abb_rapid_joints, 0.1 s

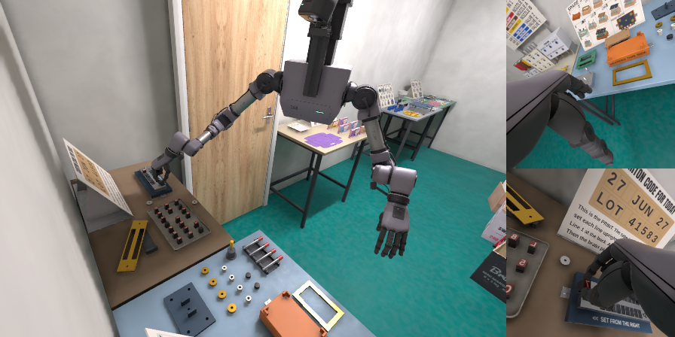R joints -7 44 90 15 -58 53, 438 -594 96, 1 0 -100, 73 -68 0, 4, tips 15 34 124, 22 59 125, 5 45 63, -12 42 56, -28 39 51. L joints 3 30 117 25 -80 13, 487 386 198, 0 0 -100, -100 0 0, 96, tips 15 12 123, 26 -105 124, 5 -106 125, -16 -106 122, -40 -102 103. Torso joints 594. Base. Camera 1214 162 795, -81 -29 -51, -38 92 8
T_ROB_R: MoveAbsJ [-6.5,43.6,90.5,14.7,-58.4,53.4], vmax, fine, tool0;
T_ROB_R: g_MoveTo 3.5;
T_ROB_R: Set_thumb [14.5,33.6,123.6];
T_ROB_R: Set_index [21.5,59.2,124.7];
T_ROB_R: Set_middle [5.0,45.0,62.6];
T_ROB_R: Set_ring [-11.7,42.2,56.4];
T_ROB_R: Set_little [-27.6,39.4,51.2];
T_ROB_L: MoveAbsJ [3.3,30.3,116.7,25.3,-80.0,13.4], vmax, fine, tool0;
T_ROB_L: g_MoveTo 96.0;
T_ROB_L: Set_thumb [15.0,12.0,123.1];
T_ROB_L: Set_index [25.9,-105.4,124.4];
T_ROB_L: Set_middle [5.0,-106.2,125.3];
T_ROB_L: Set_ring [-16.1,-106.3,121.7];
T_ROB_L: Set_little [-39.7,-102.0,103.2];
Set_torso [594.2];
Set_base [0.0,0.0,0.0];

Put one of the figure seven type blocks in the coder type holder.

T_ROB_R: MoveAbsJ [-10.8,51.0,86.1,21.3,-50.7,54.7], vmax, fine, tool0;
T_ROB_R: g_MoveTo 0.0;
T_ROB_R: Set_thumb [16.1,40.9,121.6];
T_ROB_R: Set_index [21.1,52.2,122.5];
T_ROB_R: Set_middle [5.0,45.0,62.5];
T_ROB_R: Set_ring [-11.6,42.2,56.3];
T_ROB_R: Set_little [-27.4,39.5,51.1];
T_ROB_L: MoveAbsJ [3.4,30.2,116.7,25.2,-80.0,13.3], vmax, fine, tool0;
Set_base [0.2,-0.2,0.0];
